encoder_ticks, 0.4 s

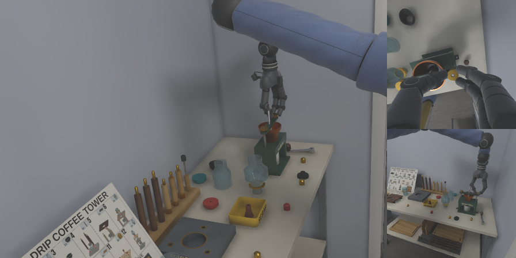R joints 113 32 97 89 71 20 -83, 373 -968 987, -1 0 -100, -64 -77 0, 17, tips 0 -20 176, 15 19 178, -15 20 178. Torso joints 685. Base. Camera 506 687 1620, 11 -92 -37, -99 -6 -13
3334,2411,3148,3058,2853,2275,1099,17,0,-20,176,15,19,178,-15,20,178,685,0,0,2048

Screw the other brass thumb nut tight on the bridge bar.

3356,2411,3163,3063,2820,2294,1290,2,0,-13,173,15,15,176,-15,13,175,685,0,0,2048
